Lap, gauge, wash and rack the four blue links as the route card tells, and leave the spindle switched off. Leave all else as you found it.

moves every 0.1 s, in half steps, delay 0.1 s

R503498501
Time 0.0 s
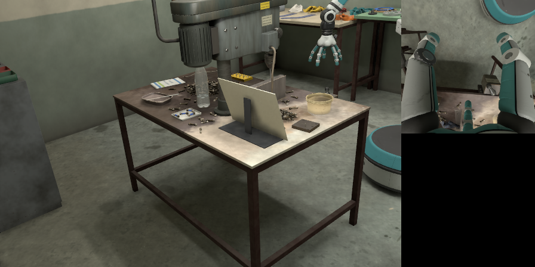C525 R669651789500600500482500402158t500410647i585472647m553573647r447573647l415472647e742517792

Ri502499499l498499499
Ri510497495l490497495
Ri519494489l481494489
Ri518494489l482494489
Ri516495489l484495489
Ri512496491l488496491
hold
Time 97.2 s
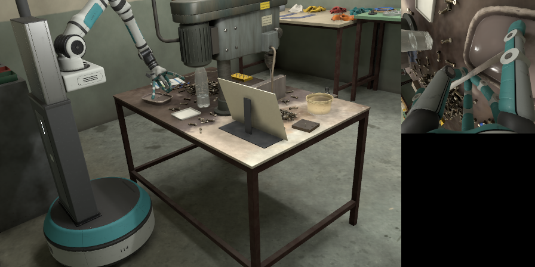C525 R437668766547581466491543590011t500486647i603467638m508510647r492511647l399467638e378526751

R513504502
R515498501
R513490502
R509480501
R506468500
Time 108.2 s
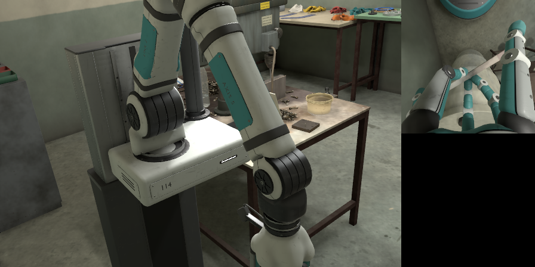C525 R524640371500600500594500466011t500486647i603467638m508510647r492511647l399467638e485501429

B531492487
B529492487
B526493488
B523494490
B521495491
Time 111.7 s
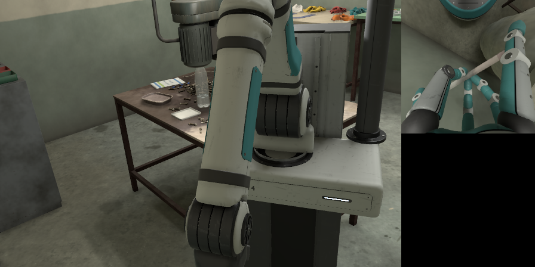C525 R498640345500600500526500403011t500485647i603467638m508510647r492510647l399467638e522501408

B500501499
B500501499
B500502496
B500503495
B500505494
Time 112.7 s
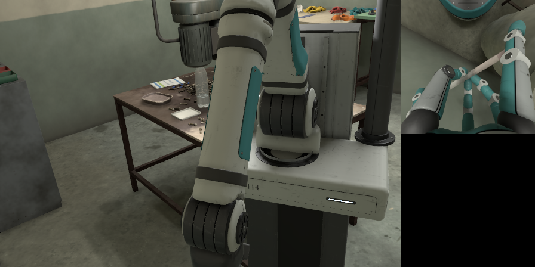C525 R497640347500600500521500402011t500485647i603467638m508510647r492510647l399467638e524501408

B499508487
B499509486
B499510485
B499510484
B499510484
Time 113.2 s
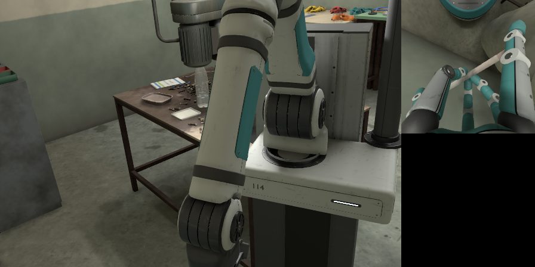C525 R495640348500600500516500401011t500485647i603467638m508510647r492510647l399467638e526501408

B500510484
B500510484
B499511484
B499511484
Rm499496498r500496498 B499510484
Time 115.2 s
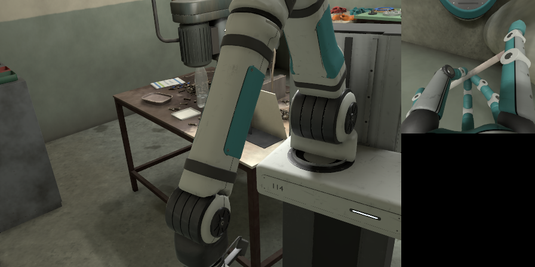C525 R491640352500600500497500400011t500485647i603467638m508510647r492510647l399467638e533501405

Rt500505498r501498499
hold
hold
hold
hold
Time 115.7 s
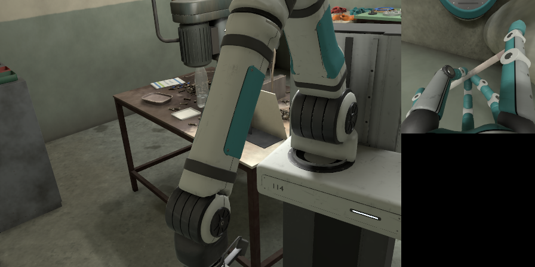C525 R491640352500600500496500400011t500485647i603467638m508510647r492510647l399467638e533501405

hold
hold
hold
hold
hold
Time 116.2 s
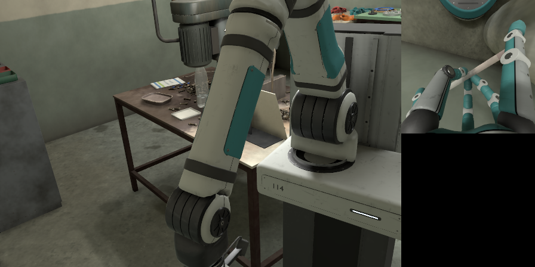C525 R491640352500600500496500400011t500485647i603467638m508510647r492510647l399467638e533501405

hold
hold
hold
hold
hold
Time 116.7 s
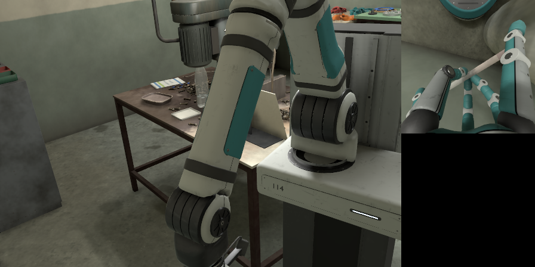C525 R491640352500600500496500400011t500485647i603467638m508510647r492510647l399467638e533501405

hold
hold
hold
B499500500
B492501499
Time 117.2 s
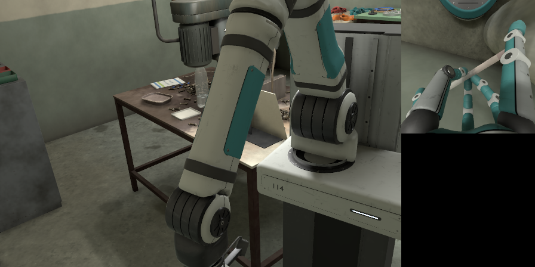C525 R491640352500600500496500400011t500485647i603467638m508510647r492510647l399467638e533501405

B480503496
B465505494
B453507492
B446508491
B442508490
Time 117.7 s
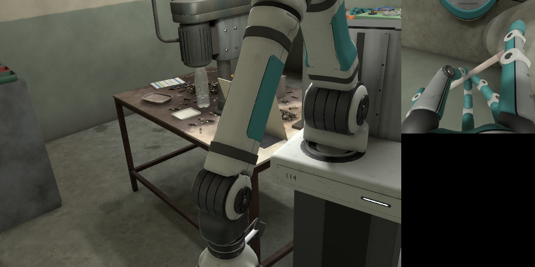C525 R500640363500600500495500400011t500485647i603467638m508510647r492510647l399467638e543501416

B443508490
Rt500506497m499497498r500497499 B448507490
B456506492
B467505494
B481503497
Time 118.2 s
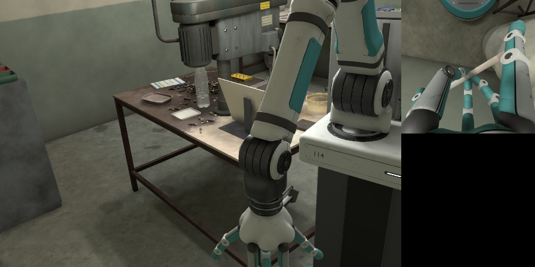C525 R519640386500600500491500400011t500485647i603467638m508510647r492510647l399467638e563501437

hold
hold
B500500499
B498500499
B496501499
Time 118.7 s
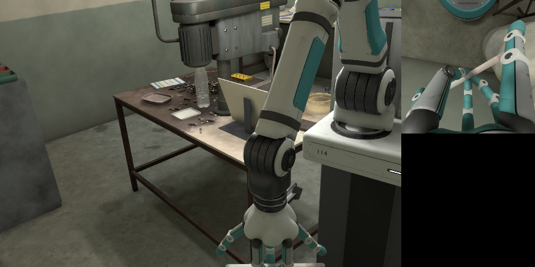C525 R521640390500600500490500400011t500486647i603467638m508510647r492510647l399467638e567501440

B495501500
B494501499
B494501499
B493501499
B492501499
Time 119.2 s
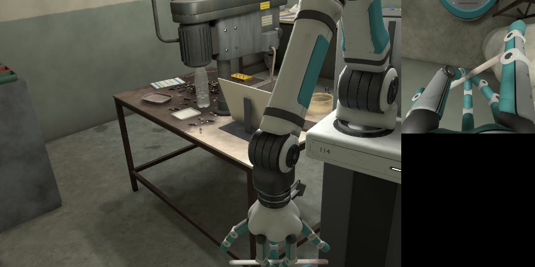C525 R524640392500600500490500400011t500486647i603467638m508510647r492510647l399467638e569501442

B492501498
B492501498
B491501499
B490501499
B490501498
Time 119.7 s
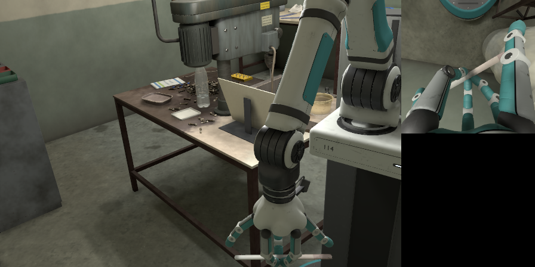C525 R527640395500600500490500401011t500486647i603467638m508510647r492510647l399467638e572501445

B490501498
B490502498
B490502498
B490501498
B489501498
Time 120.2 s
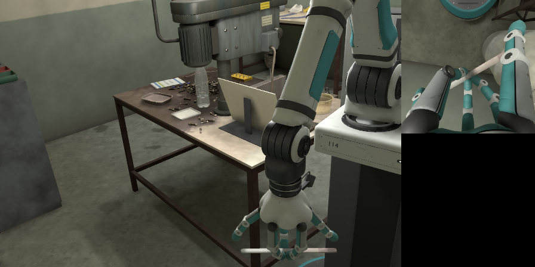C525 R531640400500600500489500401011t500486647i603467638m508510647r492510647l399467638e576501449

B489502498
B490502498
B491501499
B491501499
B491501498
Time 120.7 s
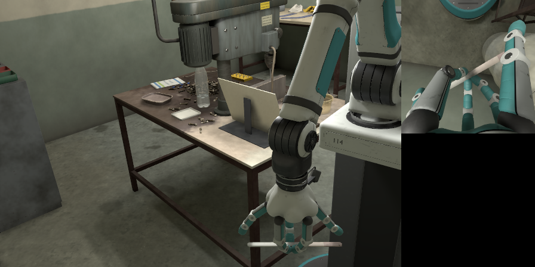C525 R534640404500600500488500401011t500486647i603467638m508510647r492510647l399467638e580501453

B491501498
B492501499
Rm500497499r501497499 B492501499
B493501499
B494501499
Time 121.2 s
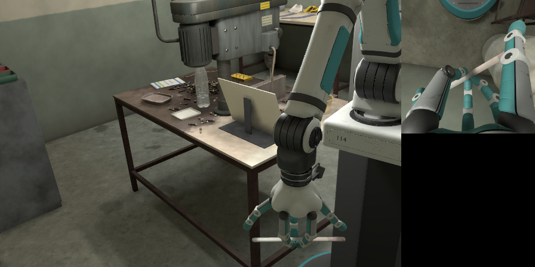C525 R537640407500600500488500401011t500486647i603467638m508510647r492511647l399467638e583501456

B495501499
B496501499
B497500499
B497500499
hold
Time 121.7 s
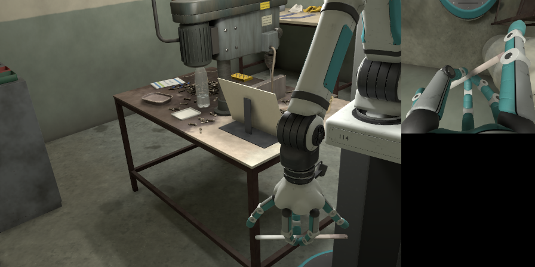C525 R539640409500600500487500401011t500486647i603467638m508511647r492511647l399467638e585501458

hold
hold
hold
hold
hold
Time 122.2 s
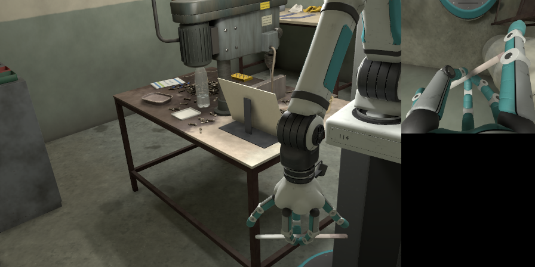C525 R539640409500600500487500401011t500486647i603467638m508511647r492511647l399467638e586501458

hold
hold
hold
hold
hold
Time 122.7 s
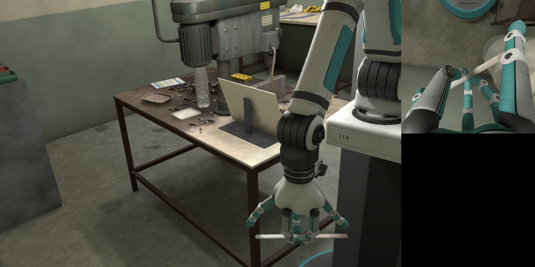C525 R539640409500600500487500401011t500486647i603467638m508511647r492511647l399467638e586501458

hold
hold
hold
hold
Rm499498499r502497498
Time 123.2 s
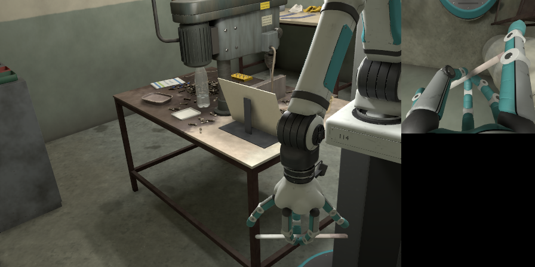C525 R539640409500600500487500401011t500486647i603467638m508511647r492511647l399467638e586501458

hold
hold
hold
B495496500
B483489500
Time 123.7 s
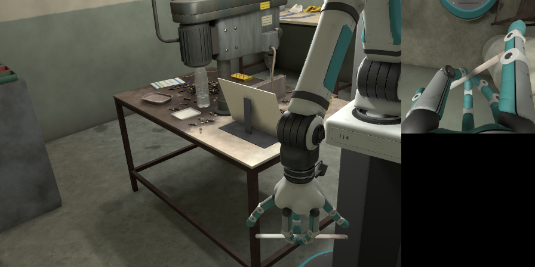C525 R539640409500600500487500401011t500486647i603467638m508511647r493511647l399467638e586501458

B471482500
B467479500
B472482500
B485490500
B495498500
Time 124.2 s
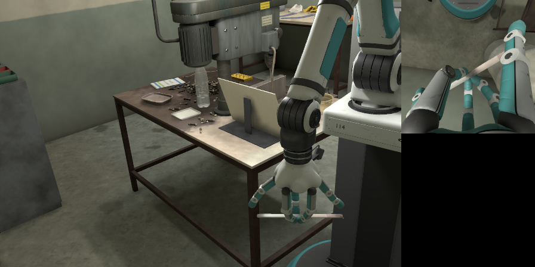C525 R542639426500600499487499401011t500486647i603467638m508511647r493511647l399467638e589501474

B495502500
B488503499
B480504498
B473504498
B466505498
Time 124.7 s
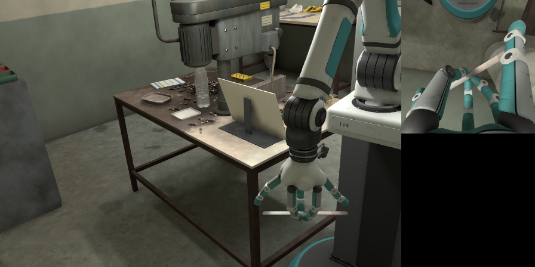C525 R546640429500600500487500401011t500486647i603467638m508511647r493511647l399467638e593501478

B461506498
Rm499497499r501496498 B457507497
B452507497
B447508496
B443509496
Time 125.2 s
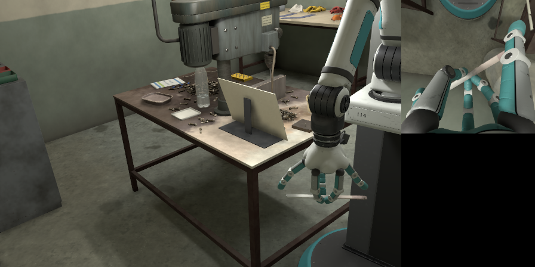C525 R566640446500600500486500401011t500486647i603467638m508511647r493511647l399467638e611501492

B439510496
B436510496
B434510495
B432511495
B430511495
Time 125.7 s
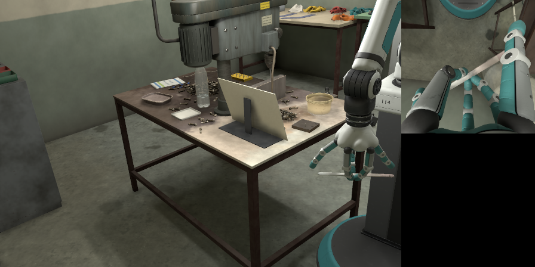C525 R593640468500600500484500401011t500486647i603467638m508511647r493511647l399467638e638501514

B429511495
B429511495
B430512495
B431511496
B432511496
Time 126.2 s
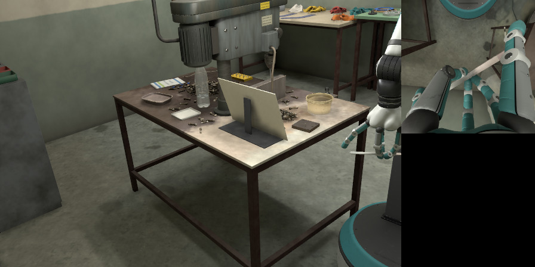C525 R623640493500600500482500402011t500486647i603467638m508511647r493511647l399467638e669501537

B434510495
B437510495
B441510496
B444509496
B448508497
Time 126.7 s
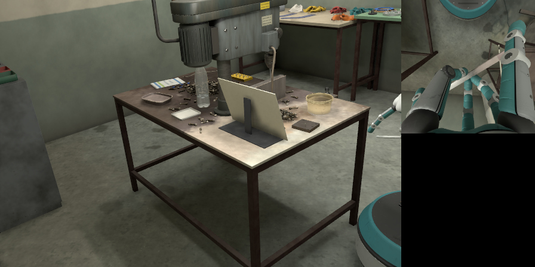C525 R649640513500600500481500402011t500486647i603467638m508511647r493511647l399467638e698501558

B453507497
B458507497
B464506497
B470505498
B475504499
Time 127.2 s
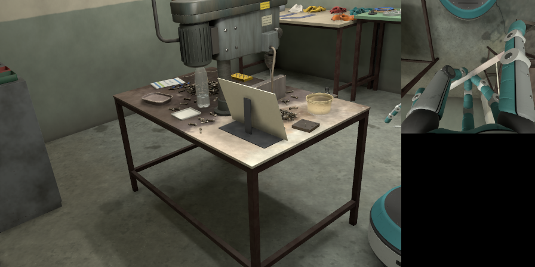C525 R671640529500600500479500402011t500486647i603467638m508511647r493511647l399467638e719501573

Rm499496498r500496499 B481503499
B488501499
B494500499
B496500499
B491499499
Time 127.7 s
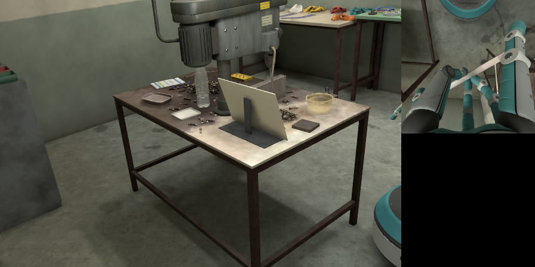C525 R677640534500600500479500402011t500486647i603467638m508511647r492511648l399467638e727501578

B482497499
B473496497
B465494496
B458493496
B451492495
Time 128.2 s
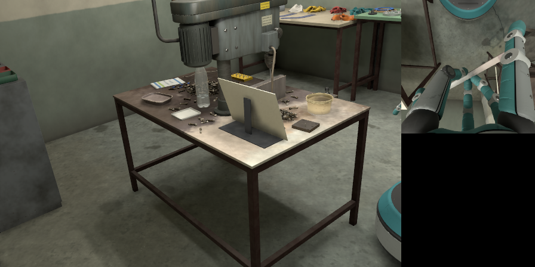C525 R683640543500600500478500402011t500486647i603467638m508511647r492511648l399467638e734501588

B446492494
B441491494
B437490493
B434490493
Rr501496497 B433489493
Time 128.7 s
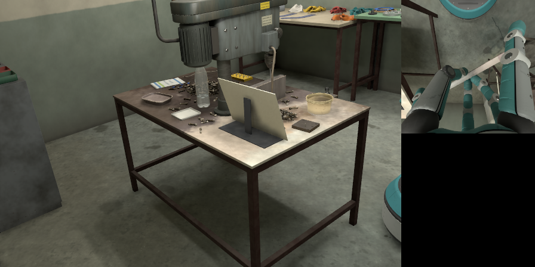C525 R703640572500600500476500403011t500486647i603467638m508511647r492511648l399467638e753501612

B432489493
B433489493
B434490493
B437490493
B441491493
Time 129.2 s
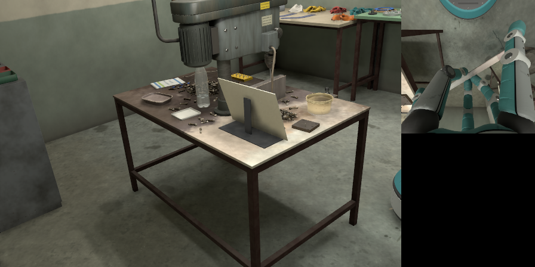C525 R724640600500600500473500404011t500486647i603467638m508511647r492510646l399467638e777501642

B446492494
B451492495
B457493496
B464494496
Rr501497499 B472496497
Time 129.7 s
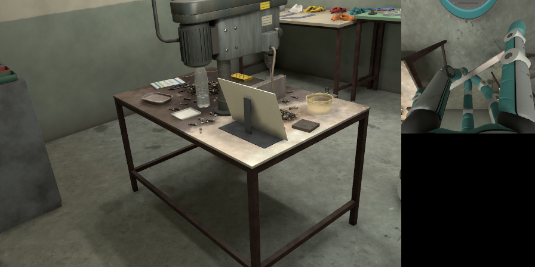C525 R744640625500600500471500404011t500486647i603467638m508511647r492510646l399467638e796501664

B481497498
B489498499
hold
B500496500
B501491500
